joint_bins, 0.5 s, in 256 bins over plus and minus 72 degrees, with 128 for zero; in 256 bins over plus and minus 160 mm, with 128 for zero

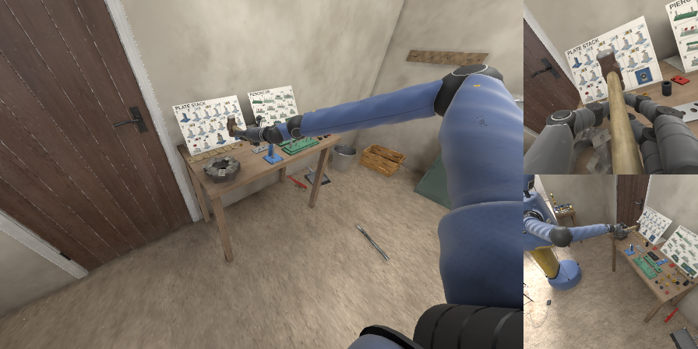R joints 109 46 -124 109 -4 -27 -136, 981 -125 979, 83 44 -35, 29 -86 -41, 3, tips 0 -9 173, 15 29 181, -15 5 174. Torso joints 554. Base. Head -14 38. Camera 142 -27 1382, 76 -19 -62, -24 -97 0

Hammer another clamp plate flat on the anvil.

114 124 124 117 144 129 118 0 128 128 128 128 128 128 128 128 128 129 128 128 128 128 128
